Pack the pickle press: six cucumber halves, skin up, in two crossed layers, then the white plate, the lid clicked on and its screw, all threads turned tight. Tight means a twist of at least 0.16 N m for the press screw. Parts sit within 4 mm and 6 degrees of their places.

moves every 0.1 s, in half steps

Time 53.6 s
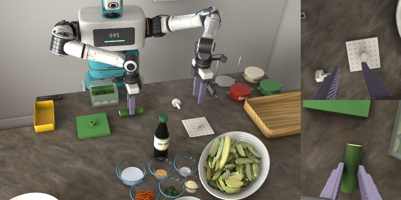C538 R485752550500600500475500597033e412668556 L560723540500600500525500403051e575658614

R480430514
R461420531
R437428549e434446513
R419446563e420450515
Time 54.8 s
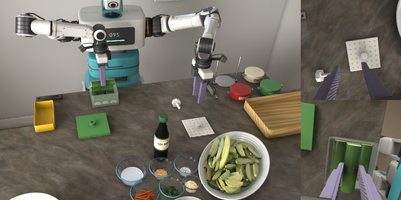C538 R449732579500600500475500597033e376652564 L560723541500600500525500403051e575658614

hold
hold
R500526500e506504498
R500550500
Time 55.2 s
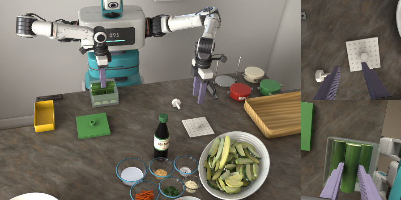C538 R449736579500600500474500597033e376653564 L560723541500600500525500403051e575658614

R500552500
R502540500
R500528500
R500516500498498500505
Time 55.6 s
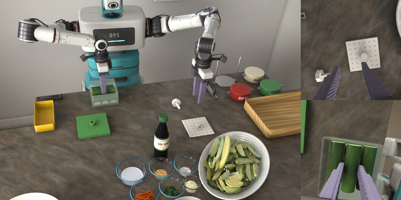C538 R449744579500600500474500597033e378656561 L560723541500600500525500403051e575658614

hold
hold
hold
hold
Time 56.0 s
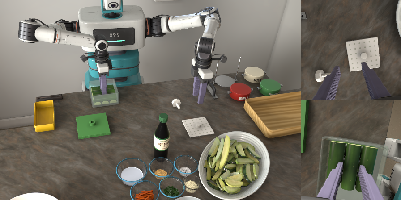C538 R449744579500600500474500596038e379657561 L560723541500600500525500403051e575658614

hold
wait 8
R500478500 L502518490500500500494
R496456496 L504540480
R476450474 L505562472
